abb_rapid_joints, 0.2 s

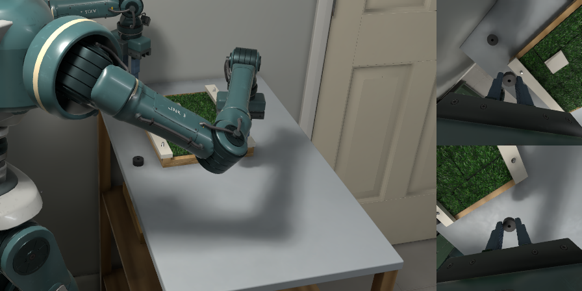R joints 47 35 -44 85 -126 101 -10, 510 -254 94, 0 0 -100, 67 -74 0, 26. L joints 61 22 -60 68 -122 96 40, 559 156 99, 0 0 -100, 3 -100 0, 27. Torso joints 467. Base. Camera -719 -1105 1001, 68 50 -53, 63 -78 7
T_ROB_R: MoveAbsJ [46.9,35.4,-44.3,85.1,-125.8,101.1,-9.9], vmax, fine, tool0;
T_ROB_R: g_MoveTo 25.8;
T_ROB_L: MoveAbsJ [61.0,21.5,-59.7,68.1,-121.7,95.8,39.7], vmax, fine, tool0;
T_ROB_L: g_MoveTo 26.6;
Set_torso [466.9];
Set_base [0.0,0.0,0.0];

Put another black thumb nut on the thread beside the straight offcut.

T_ROB_R: MoveAbsJ [54.5,30.8,-49.5,74.8,-124.4,99.0,-31.7], vmax, fine, tool0;
T_ROB_R: g_MoveTo 15.5;
T_ROB_L: MoveAbsJ [59.6,18.2,-57.2,67.7,-124.9,97.3,66.9], vmax, fine, tool0;
T_ROB_L: g_MoveTo 15.9;
